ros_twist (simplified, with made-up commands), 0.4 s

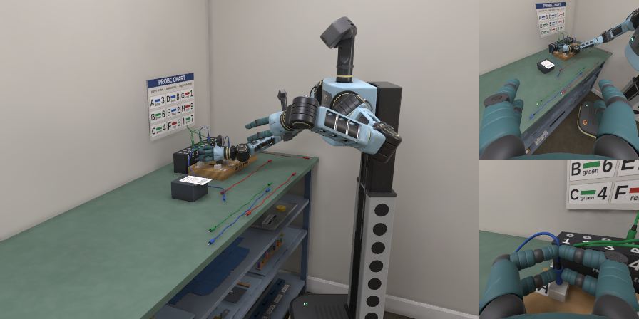R 665 -311 103, 100 -9 -5, -9 -100 0, 0, tips 19 -6 108, 19 6 108, -19 10 108, -19 -10 108. L 360 462 392, 31 -86 -40, -94 -34 0, 112, tips 19 66 131, 19 -66 131, -19 -66 131, -19 66 131. Base. Camera 443 1759 685, 1 -96 -28, -100 -1 0

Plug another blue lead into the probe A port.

right_twist: {linear: {x: 0.000, y: -0.001, z: -0.004}, angular: {x: 0.00, y: 0.00, z: 0.00}}
right_gripper: {position: 0.000}
right_thumb: {thumb_x: 0.000, thumb_y: 0.000, thumb_z: 0.000}
right_index: {index_x: 0.000, index_y: 0.000, index_z: 0.000}
right_middle: {middle_x: 0.000, middle_y: 0.000, middle_z: 0.000}
right_ring: {ring_x: 0.000, ring_y: 0.000, ring_z: 0.000}
left_twist: {linear: {x: -0.001, y: 0.000, z: 0.001}, angular: {x: 0.00, y: 0.00, z: 0.00}}
left_gripper: {position: 0.112}
left_thumb: {thumb_x: 0.000, thumb_y: 0.000, thumb_z: 0.000}
left_index: {index_x: 0.000, index_y: 0.000, index_z: 0.000}
left_middle: {middle_x: 0.000, middle_y: 0.000, middle_z: 0.000}
left_ring: {ring_x: 0.000, ring_y: 0.000, ring_z: 0.000}
cmd_vel: {linear: {x: 0.000, y: 0.000}, angular: {z: 0.000}}
